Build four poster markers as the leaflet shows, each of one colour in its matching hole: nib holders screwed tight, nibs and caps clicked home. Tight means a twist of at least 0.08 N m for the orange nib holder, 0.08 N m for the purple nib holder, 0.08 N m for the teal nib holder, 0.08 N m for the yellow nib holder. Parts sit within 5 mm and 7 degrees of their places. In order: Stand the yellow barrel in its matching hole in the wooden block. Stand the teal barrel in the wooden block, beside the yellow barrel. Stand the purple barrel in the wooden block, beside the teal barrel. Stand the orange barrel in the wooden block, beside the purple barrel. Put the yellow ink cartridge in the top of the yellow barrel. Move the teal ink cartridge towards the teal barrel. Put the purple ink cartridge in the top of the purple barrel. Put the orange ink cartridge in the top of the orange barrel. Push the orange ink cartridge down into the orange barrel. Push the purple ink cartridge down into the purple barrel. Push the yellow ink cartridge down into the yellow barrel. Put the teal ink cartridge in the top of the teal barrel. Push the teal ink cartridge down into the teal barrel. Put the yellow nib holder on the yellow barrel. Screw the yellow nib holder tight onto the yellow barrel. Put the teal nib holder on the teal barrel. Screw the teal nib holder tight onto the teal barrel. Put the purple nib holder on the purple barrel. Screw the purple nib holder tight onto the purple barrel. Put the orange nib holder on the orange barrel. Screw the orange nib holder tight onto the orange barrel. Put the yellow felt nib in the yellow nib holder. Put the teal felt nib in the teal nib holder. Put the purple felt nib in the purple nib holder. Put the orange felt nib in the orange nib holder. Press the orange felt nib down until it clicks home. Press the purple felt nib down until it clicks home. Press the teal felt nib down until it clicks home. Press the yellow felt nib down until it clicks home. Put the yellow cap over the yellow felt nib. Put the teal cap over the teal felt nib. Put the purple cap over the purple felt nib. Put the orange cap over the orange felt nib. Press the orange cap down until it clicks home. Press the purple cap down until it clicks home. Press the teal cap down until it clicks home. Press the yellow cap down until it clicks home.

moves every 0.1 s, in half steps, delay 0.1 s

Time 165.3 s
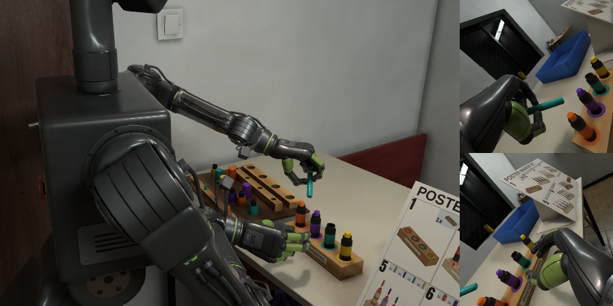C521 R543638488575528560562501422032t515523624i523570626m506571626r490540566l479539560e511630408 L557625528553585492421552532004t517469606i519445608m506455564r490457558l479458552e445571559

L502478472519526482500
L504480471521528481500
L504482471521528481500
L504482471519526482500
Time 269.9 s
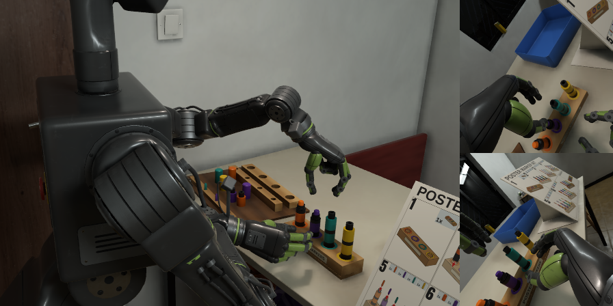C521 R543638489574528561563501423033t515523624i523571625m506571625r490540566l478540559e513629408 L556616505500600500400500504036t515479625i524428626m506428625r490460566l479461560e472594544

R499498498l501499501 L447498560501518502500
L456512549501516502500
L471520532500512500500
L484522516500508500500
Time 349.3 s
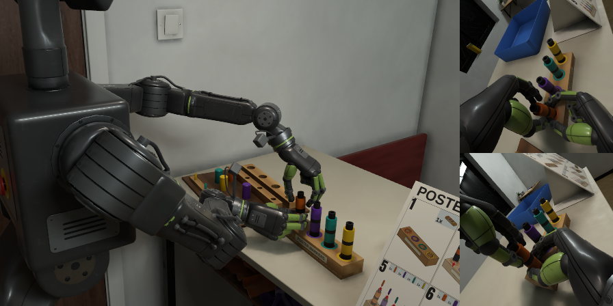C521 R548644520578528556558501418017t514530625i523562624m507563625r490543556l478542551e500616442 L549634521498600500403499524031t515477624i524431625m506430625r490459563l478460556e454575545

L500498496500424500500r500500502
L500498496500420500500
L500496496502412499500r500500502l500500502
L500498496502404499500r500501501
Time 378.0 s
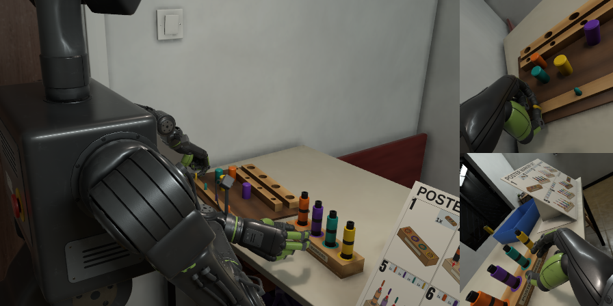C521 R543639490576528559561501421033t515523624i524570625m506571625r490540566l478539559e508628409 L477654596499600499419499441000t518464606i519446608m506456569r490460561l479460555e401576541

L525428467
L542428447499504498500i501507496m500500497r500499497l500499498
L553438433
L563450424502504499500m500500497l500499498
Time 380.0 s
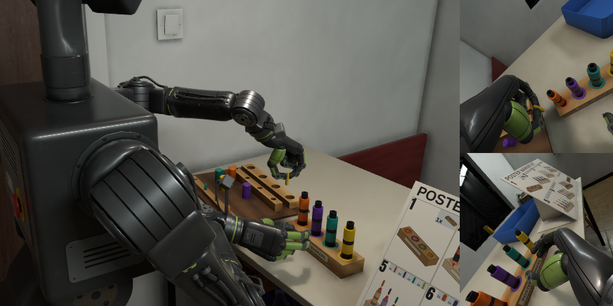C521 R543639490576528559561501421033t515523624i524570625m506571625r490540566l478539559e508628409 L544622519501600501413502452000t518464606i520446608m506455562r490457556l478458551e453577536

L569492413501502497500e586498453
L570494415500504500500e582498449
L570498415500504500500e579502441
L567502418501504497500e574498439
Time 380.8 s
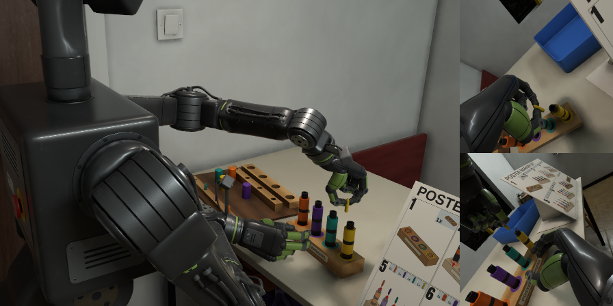C521 R543639490576528559561501421033t515523624i524570625m506571625r490540566l478539559e508628410 L571623486503600502411503455000t518464606i520446608m506455562r490457556l478458551e482577514

hold
hold
hold
hold
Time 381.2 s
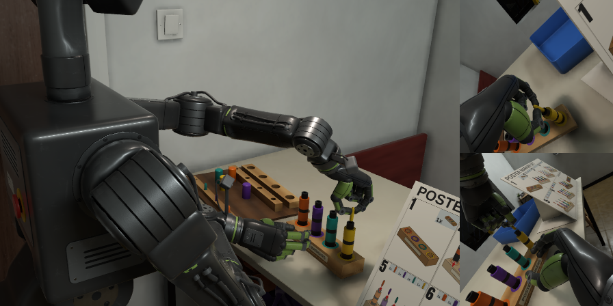C521 R543639490576527559561501421033t515523624i524570625m506571625r490540566l478539559e508628409 L572626486503600502411503455000t518464606i520446608m506455562r490457556l478458551e482578514

hold
hold
L497500499
hold
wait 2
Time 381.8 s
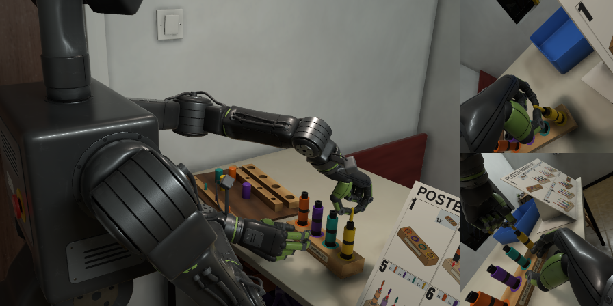C521 R543639490576528559561501421033t515523624i524570625m506571625r490540566l478539559e508628409 L572626486503600502411503455000t518464606i520446608m506455562r490457556l478458551e482578514

L497500499507500497500
L499500498511500495500
L499502498509500496500
L499502498504500500500
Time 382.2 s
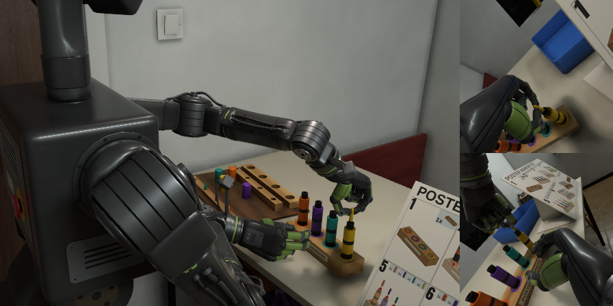C521 R543639490576528559561501421033t515523624i524570625m506571625r490540566l478539559e508628409 L572626486505600507411508456000t518464606i520446608m506455562r490457556l478458551e482579514

L497504499
L499504498
L499504498
hold
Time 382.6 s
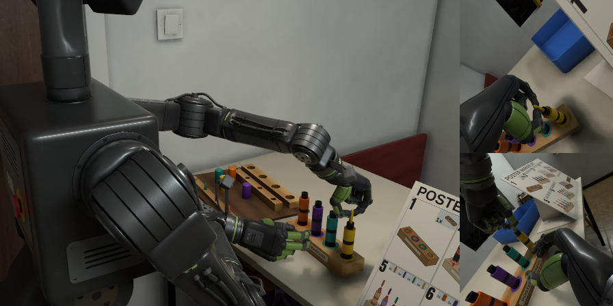C521 R543639490576528559561501421033t515523624i524570625m506571625r490540566l478539559e508628409 L572628486504600508411507456000t518464606i520446608m506455562r490457556l478458551e482579513

Lt502494498
hold
hold
L497500499
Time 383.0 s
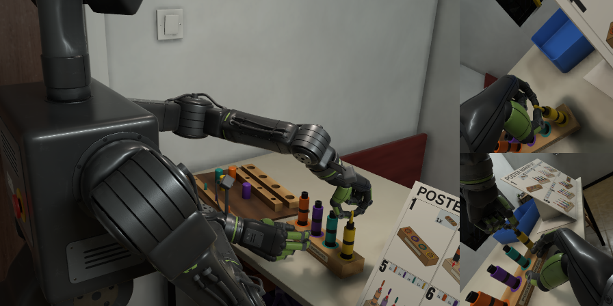C521 R543639490576528559561501421033t515523624i524570625m506571625r490540566l478539559e508628409 L572628486504600508411507456000t519464606i520446608m506455562r490457556l478458551e482579513

L497504499
L499506498501500497500
L499506498t500495498i500505497
Lt500498499i500502499
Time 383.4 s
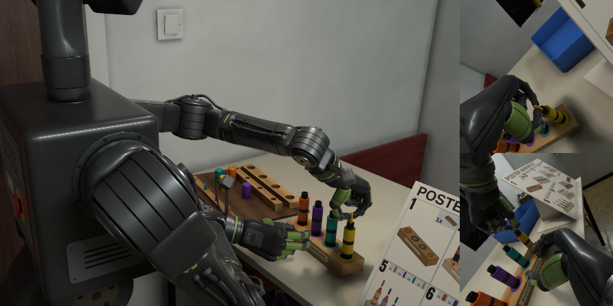C521 R543639490576528559561501421033t515523624i524570625m506571625r490540566l478539559e508628409 L572629486505600508411508456000t519464606i519446608m506455562r490457556l478458551e482580513

Lt500501500i500499500
Lt500504501i500497500
Lt500505501i500495500
Lt500506501i499492499m500501505r500502504l501502502
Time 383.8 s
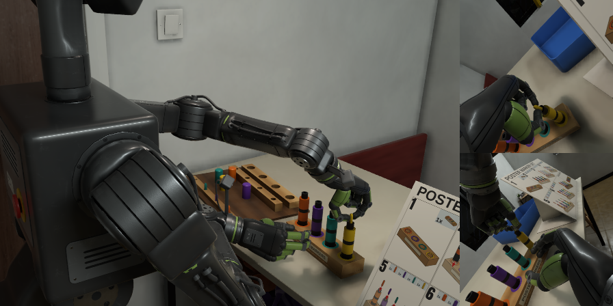C521 R543639490576528559561501421033t515523624i524570625m506571625r490540566l478539559e508628409 L572629486506600508411508456003t518468607i519443608m506455562r490457556l478458551e482580513

Lt499501500i499494500m500501506l500501503
Li499497500m500499507r500502507l501502506
L499494498i499499500m500500506
L499480498t500500499m500500505l500500503
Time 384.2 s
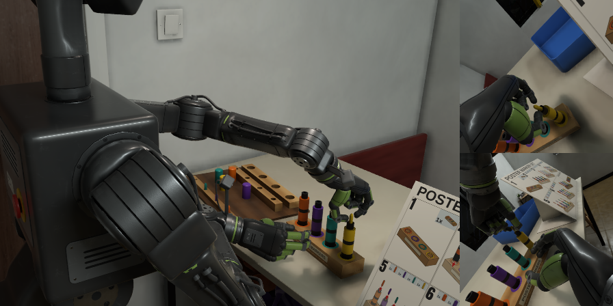C521 R543639490576528559561501421033t515523624i524570625m506571625r490540566l478539559e508628409 L572629486506600508411508456007t517469607i518437608m506456570r490460562l479461557e482580513

L495464504m500500502r500500502l500500502
L473464527500504500500m500500502r500500502l500500502
L448474551499506503500e452486556
L434484568499506503500r500500502e432484569
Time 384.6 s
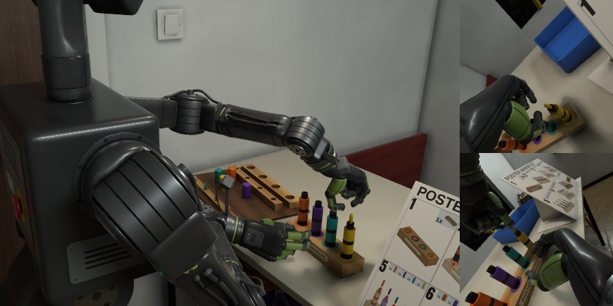C521 R543639490576527559561501421033t515523624i524570625m506571625r490540566l478539559e508628409 L566623492505600508410508458008t518469606i518437608m506456573r490460565l478461559e477577520

L430490574498506501500m500500501
R499498498 L430498574497508503500
L430500574497508503500
L430502574499506503500
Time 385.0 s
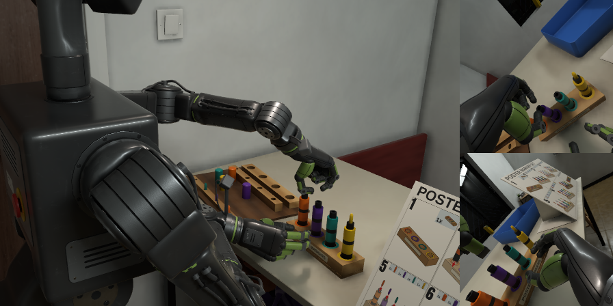C521 R543639490576528559561501421033t515523624i524570625m506571625r490540566l478539559e508628409 L551622508504600506407506463008t518469606i518437608m506456574r490460566l478461559e459576534

L429504573499506503500
L431506572499508503500e411490535
L432506574498508501500e410488529
L432508574498506501500e411490522
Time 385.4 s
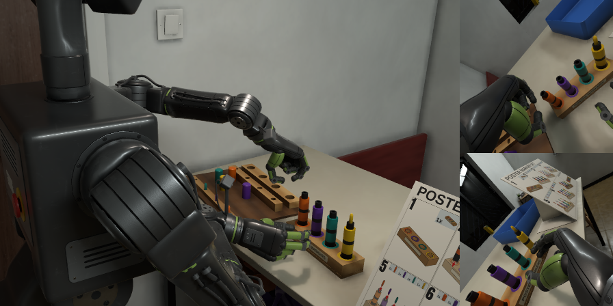C521 R543639490576528559561501421033t515523624i524570625m506571625r490540566l478539559e508628409 L536624525504600504406505468008t518469606i518437608m506456574r490460566l478461559e439575541

L429510573499506503500
L431512572499508503500
L431514572499508503500
L432514574498506501500
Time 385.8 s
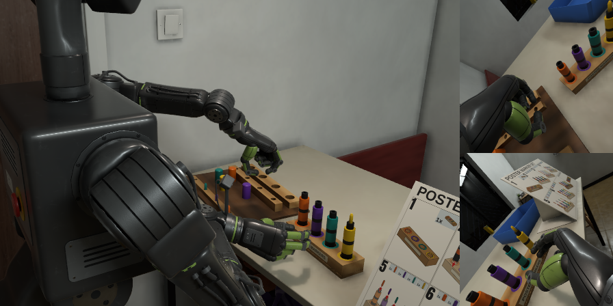C521 R543639490576528559561501421033t515523624i524570625m506571625r490540566l478539559e508628409 L521627541502600503404503473008t518469606i518437608m506456574r490460566l478461559e421573544

L432514574498506501500
L431518572499508503500
L431522572499508503500
L433524571499506503500
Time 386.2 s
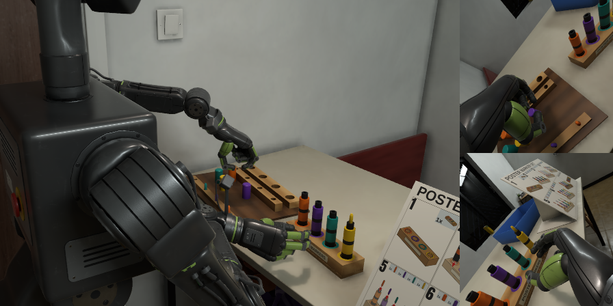C521 R543639490576528559561501421033t515523624i524570625m506571625r490540566l478539559e508628409 L506631557501600501403502478008t518469606i518437608m506456574r490460566l478461559e408572543

L435526570498506501500
L436534568498508501500
L439540564499508503500
L446546556501506502500
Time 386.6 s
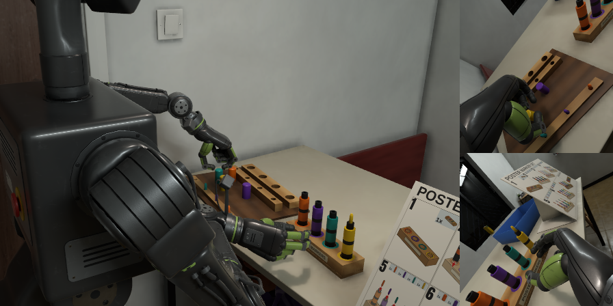C521 R543639490576528559561501421033t515523624i524570625m506571625r490540566l478539559e508628409 L493639572501600499402500482008t518469606i518437608m506456574r490460566l478461559e401572541

L458550543501506502500
L476546524e506510499
L491536508500504500500e512508501
L498518501
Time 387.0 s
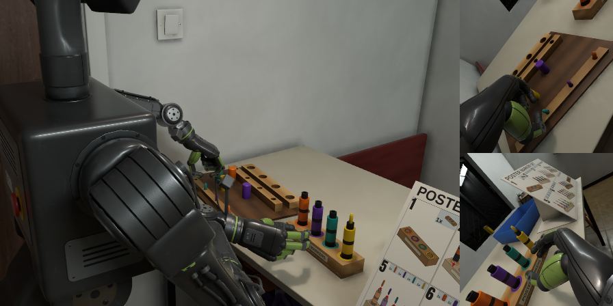C521 R543639490576528559561501421033t515523624i524570625m506571625r490540566l478539559e508628409 L486649579500600499401500486008t518469606i518437608m506456574r490460566l478461559e402575541

hold
L500496496
hold
L498498496
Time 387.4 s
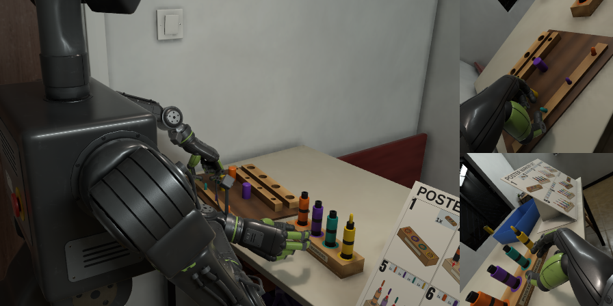C521 R543639490576527559561501421033t515523624i524570625m506571625r490540566l478539559e508628409 L486650579500600499401500486008t518469606i518437608m506456574r490460566l478461559e403575541

L499506498
L500514496501498502500
L502520495
L500520496500500500500t500495500i501505500
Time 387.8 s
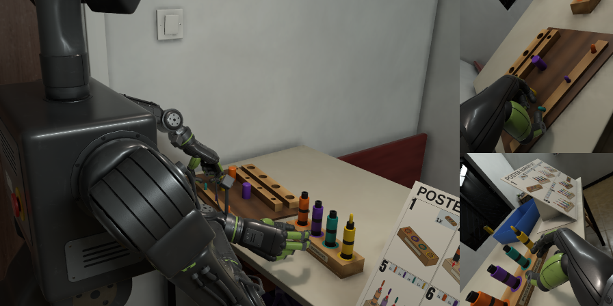C521 R543639490576528559561501421033t515523624i524570625m506571625r490540566l478539559e508628409 L487653579499600500401499485008t518469606i518437608m506456574r490460566l478461559e403576541

L498514496
L499506498i501505500
Li500505500
Li500505500
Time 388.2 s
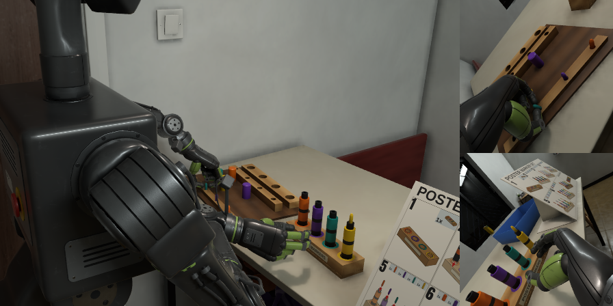C521 R543639490576528559561501421033t515523624i524570625m506571625r490540566l478539559e508628409 L486656579499600499401499485000t518464606i519442608m506456574r490460566l478461559e404577541

Lt500499500i500505500
Lt500501499i500501499
Lt501498498i501503498m500500498r500500498l500500499
Lt501495496i501505496m500500497r500500497l501500497
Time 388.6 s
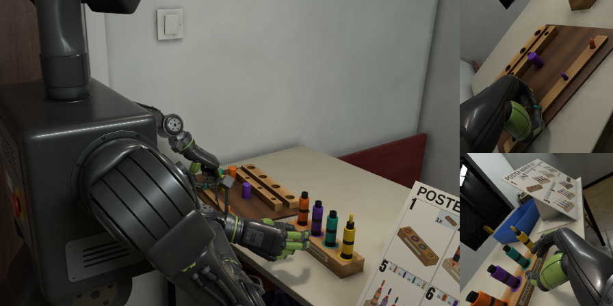C521 R543639490576528559561501421033t515523624i524570625m506571625r490540566l478539559e508628409 L486655579499600499401499485000t518465606i519445608m506456574r490460566l478461559e404577541

L499494498m500500497
L501478497t500493498i501506497m500500497r500500497
L502458495t500494498m500500497r500500497l501500498
L512438484500496500500m500500497l500500498
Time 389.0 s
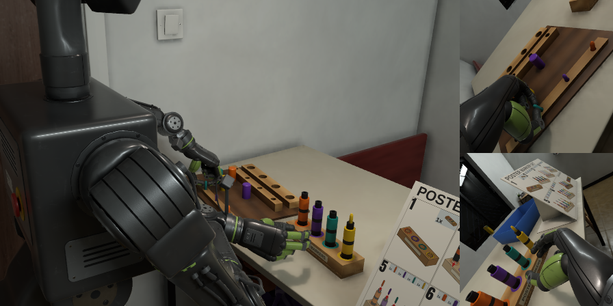C521 R543639490576528559561501421033t515523624i524570625m506571625r490540566l478539559e508628409 L487652578499600499401499485000t517464605i519446607m507456570r491460562l479461556e403576541

L528424468500492500500m500500497r499500497l500500498
L543426453500490500500t501496499i501504498m500500497l500500498
L554434439500488500500t501497499m500500497r500499497l500499498
L562446431500488500500t501496498m500500497l500499498
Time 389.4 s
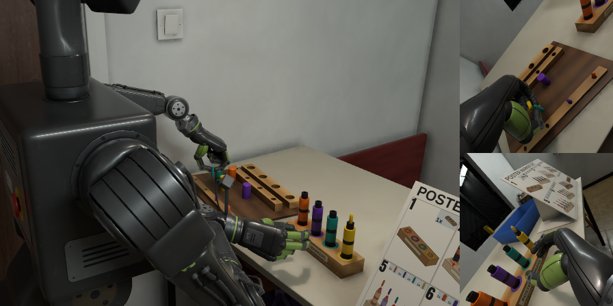C521 R543639490576527559561501421033t515523624i524570625m506571625r490540566l478539559e508628409 L495637570499600499402499478000t517464606i519446607m507456566r490460559l479460553e402571542

L567452429500488500500t501495498i501505498r500499498
L569458428500488500500i501506497m500499498r500499498l500499499e543494509
L568462426499488498500t501494497l500499499
L567466425499488498500t501495498i500505497r499499499
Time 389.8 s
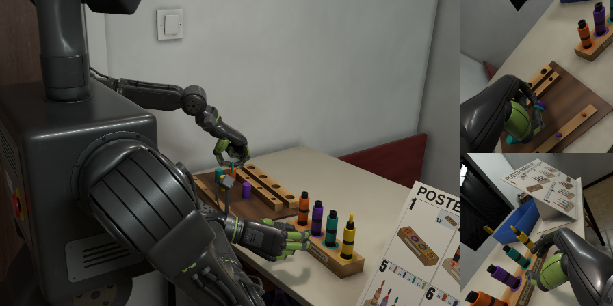C521 R543639490576528559561501421033t515523624i524570625m506571625r490540566l478539559e508628409 L510628555500600500405500470000t517464606i519446608m507455563r490458557l478459552e411570543

L569470424500488500500i500504498r499499499
L571472423500488500500t501498499i500502499
L571476423500488500500m500500501r500499501l500500501
L571478423500488500500m500500502r500500502e586498493
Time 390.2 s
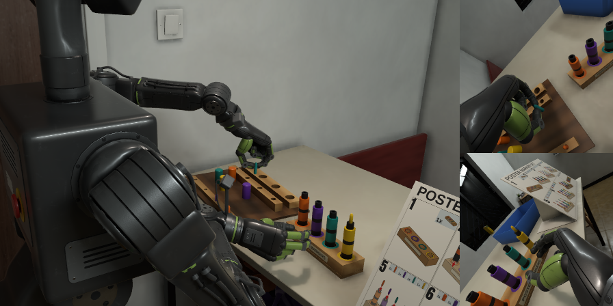C521 R543639490576528559561501421033t515523624i524570625m506571625r490540566l478539559e508628409 L525623539500600500408499462000t518464606i519446608m507455563r490458556l478458551e427572544

L571478423499488498500e588496487
L571482423499488498500l501501501e594496480
L571486423500488500500e597500473
L571486423500488500500
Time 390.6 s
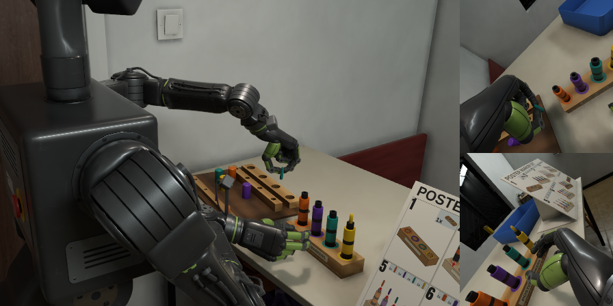C521 R543639490576528559561501421033t515523624i524570625m506571625r490540566l478539559e508628409 L541620523500600499411500454000t518464606i519446608m507455565r490458558l478459553e447571540

L573490422500488500500
L570496421502488499500
L571500423501490497500
L563512431499490498500e578504444
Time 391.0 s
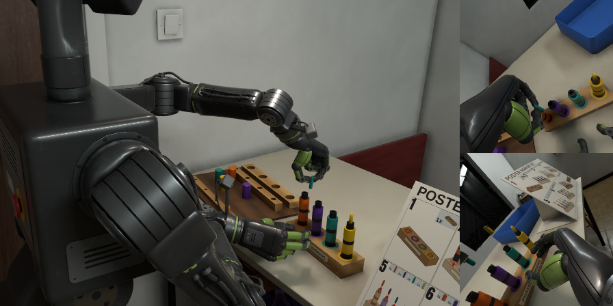C521 R543639490576528559561501421033t515523624i524570625m506571625r490540566l478539559e508628409 L556619507500600500416500446000t518464606i519446608m507455565r490458558l478459553e467572529

L552524440500490500500
L533530461
L514532483500496500500
L501518497
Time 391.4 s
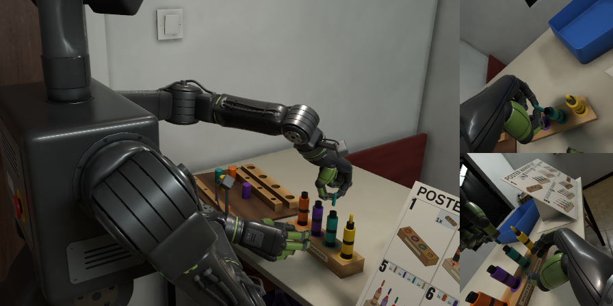C521 R543639490576528559561501421033t515523624i524570625m506571625r490540566l478539559e508628409 L564625498500600500419500442000t518464606i519446608m507455565r490458558l478459553e476575521

L497504499
hold
L498498496
hold
hold
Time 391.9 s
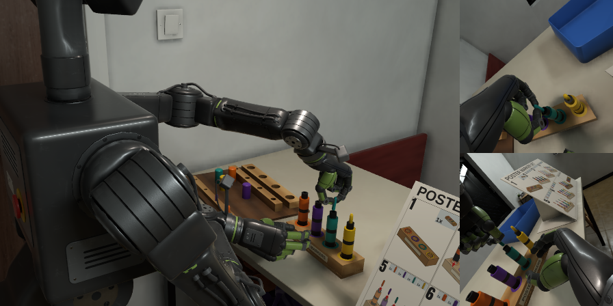C521 R543639490576528559561501421033t515523624i524570625m506571625r490540566l478539559e508628409 L564626498500600499419500441000t518464606i519446608m507455565r490458558l478459553e476575521

L499500498506500493500
L497502499509500490500
L497504499506500493500
hold
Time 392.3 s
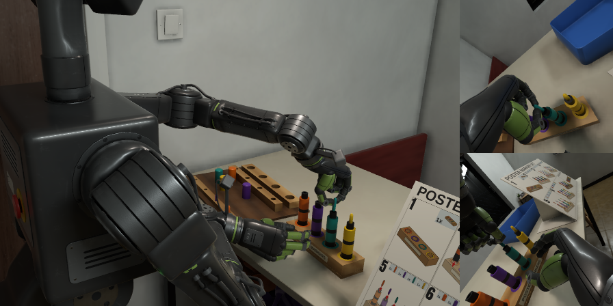C521 R543639490576528559561501421033t515523624i524570625m506571625r490540566l478539559e508628409 L564627498505600503419506441000t518464606i519446608m507455565r490458558l478459553e475576522

L499504498
L499506498
hold
hold
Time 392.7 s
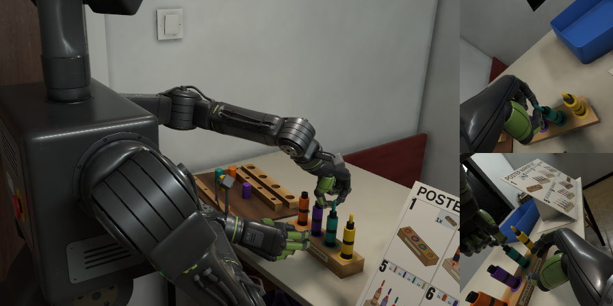C521 R543639490576528559561501421033t515523624i524570625m506571625r490540566l478539559e508628409 L564628498505600503419506441000t518464606i519446608m507455565r490458558l478459553e475577522

hold
L499500498
L499504498501500497500
L497506499
L497506499t500498500m500501501
Lt500499500i500501500m500500501
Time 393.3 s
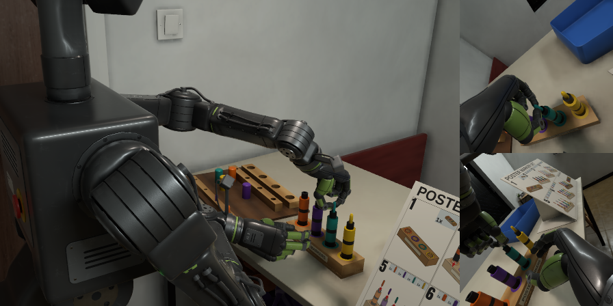C521 R543639490576528559561501421033t515523624i524570625m506571625r490540566l478539559e508628409 L564629499506600504419507442000t518464606i519446608m507455565r490458558l478459553e475578522

L498498496502500499500t500501500i500499500m500499500
Lt500503501i499497500m500499499
Lt500505501i499495500
L499498498
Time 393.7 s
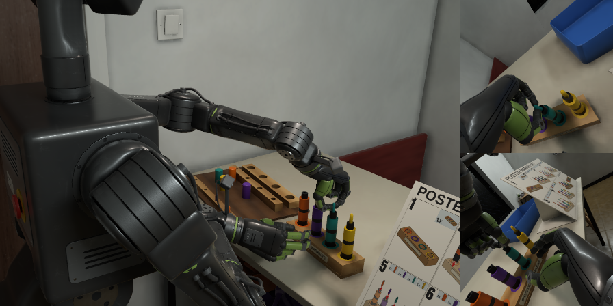C521 R543639490576528559561501421033t515523624i524570625m506571625r490540566l478539559e508628409 L564630498506600504419508442002t518466607i518443608m507455565r490458558l478459553e475578522

Lt500501499i499495499m500501504r500501502l500500502
Li500497499m500501505r500501505l500500503
L499494498t500500499i500497500m500500506r500500504l500501503
L499480498t500501500m500501505r500500503l500500503
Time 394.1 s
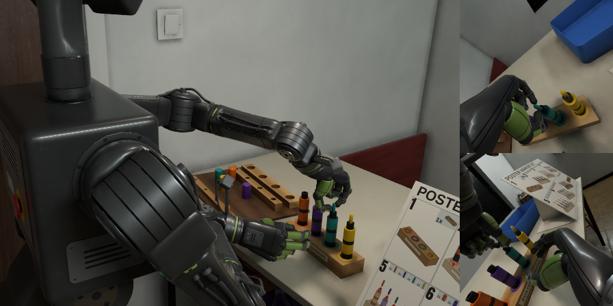C521 R543639490576528559561501421033t515523624i524570625m506571625r490540566l478539559e508628409 L564630498506600504419508442006t518468606i518438607m507456569r490459561l478460555e475578522

L495462502m500501504r500500502
L471460524500502500500r500500502l500500502e472476530
L445470548498504501500m499500502r500500502e447480548
L429484562499506503500e425488557
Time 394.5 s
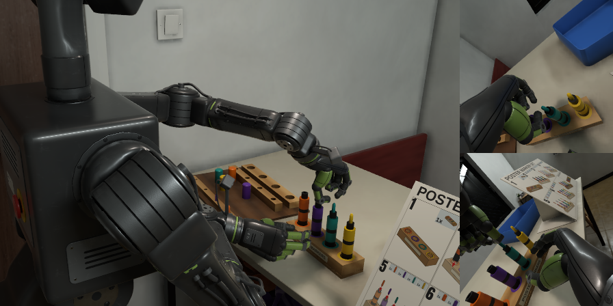C521 R543638490576527559561501421033t515523624i524570625m506571625r490540566l478539559e508628409 L560623502506600504419507442007t517469606i518437608m507457573r490459564l478460558e469574528

L422496567499506503500r500501501l501500501e415496555
L421504570499504503500r500501501e412500548
L423504569499504503500l501501501e407494543
L422508567499504503500
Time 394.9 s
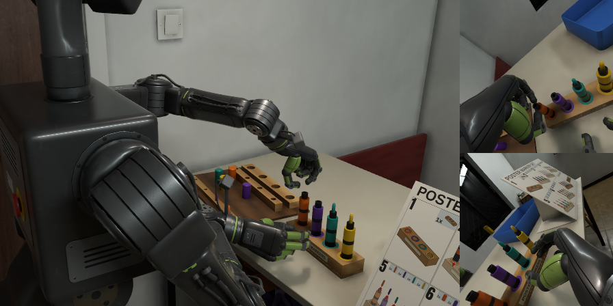C521 R543638490576527559561501421033t515523624i524570625m506571625r490540566l478539559e508627409 L544623517505600503417506445008t517469606i518437608m506457574r490460566l479460559e450573539

L422512567499504503500
L424512566499506503500
L422518567499506503500
L422520567499504503500
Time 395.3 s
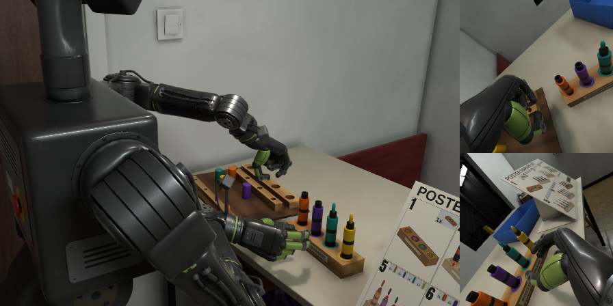C521 R543638490576528559561501421033t515523624i524570625m506571625r490540566l478539559e508628409 L527626532503600502414504449008t517469606i518437608m506457574r490460566l479461559e429573543

L424524566499504503500e412488504
L426526565499504503500
L428530565499504503500
L429540562499506503500
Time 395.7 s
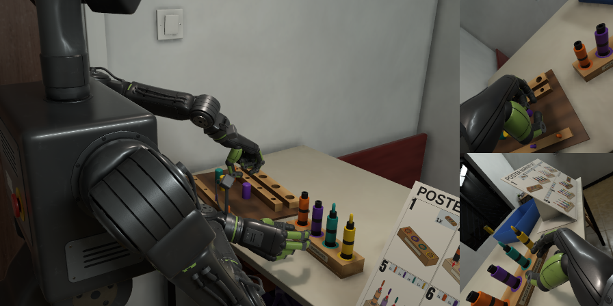C521 R543638490576527559561501421033t515523624i524570625m506571625r490540566l478539559e508628409 L511632547502600500413502451008t517469606i518437608m506457574r490460566l479461559e411571543

L433546560499504503500
L443554549499504503500
L457558536
L474552520501502502500
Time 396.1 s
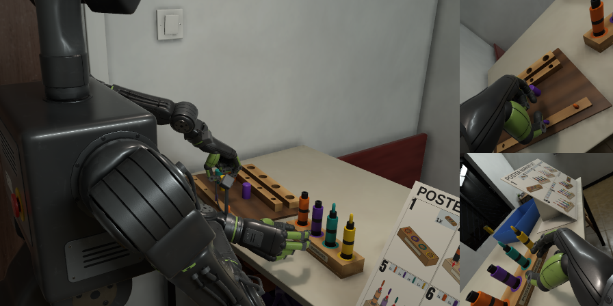C521 R543639490576528559561501421033t515523624i524570625m506571625r490540566l478539559e508628409 L497643559500600499411500454008t517469606i518437608m506457574r490460566l479461559e402572542

L490538507
L499520498500502500500
hold
hold
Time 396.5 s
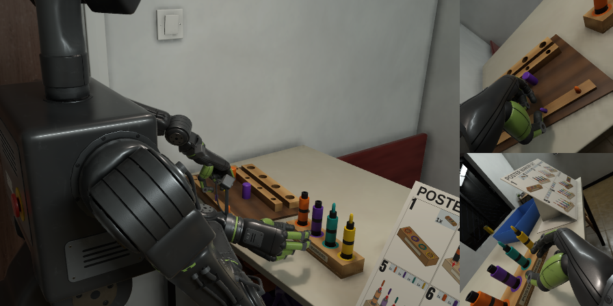C521 R543639490576528559561501421033t515523624i524570625m506571625r490540566l478539559e508628409 L495650561500600499410499455008t517469606i518437608m506457574r490460566l479461559e403573541

hold
hold
L499506498
L499514498500498500500
L499520498
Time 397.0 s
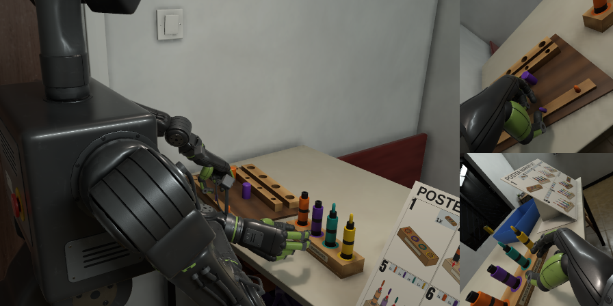C521 R543639490576528559561501421033t515523624i524570625m506571625r490540566l478539559e508628409 L495652561500600499411499455008t517469606i518437608m506457574r490460566l479461559e403574541

L499520498t500495500i500505500
L500514496
L500506496i500506499
L499502498i501506499
